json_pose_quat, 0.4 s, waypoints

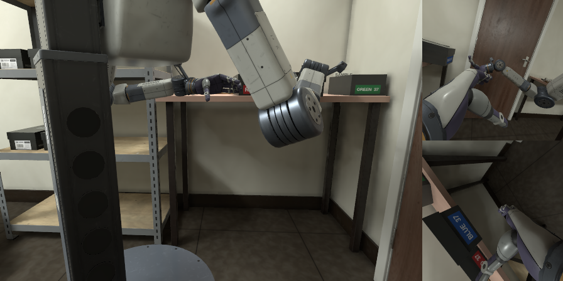R 631 -79 828, 56 82 12, 36 -11 -93, 96, tips 15 -36 107, 21 130 107, 4 130 109, -13 131 105, -31 125 83. L 340 25 846, -24 -89 -40, -80 41 -43, 96, tips 15 12 123, 21 -106 124, 4 -106 125, -13 -107 122, -28 -104 102. Base. Camera -214 -601 854, 61 76 -21, 78 -63 0
{"right": {"position": [0.631, -0.079, 0.828], "rotation": [0.663, -0.659, 0.076, -0.347], "gripper": 0.096, "thumb": [0.015, -0.036, 0.107], "index": [0.021, 0.130, 0.107], "middle": [0.004, 0.130, 0.109], "ring": [-0.013, 0.131, 0.105], "little": [-0.031, 0.125, 0.083]}, "left": {"position": [0.340, 0.025, 0.846], "rotation": [0.342, 0.330, -0.767, 0.430], "gripper": 0.096, "thumb": [0.015, 0.012, 0.123], "index": [0.021, -0.106, 0.124], "middle": [0.004, -0.106, 0.125], "ring": [-0.013, -0.107, 0.122], "little": [-0.028, -0.104, 0.102]}, "base": [0.000, 0.000, 0.000]}

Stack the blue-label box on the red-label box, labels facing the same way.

{"right": {"position": [0.673, -0.099, 0.848], "rotation": [0.812, -0.471, 0.100, -0.330], "thumb": [0.015, -0.037, 0.106], "index": [0.021, 0.129, 0.107]}, "left": {"position": [0.419, -0.048, 0.908], "rotation": [0.273, 0.333, -0.804, 0.410]}}
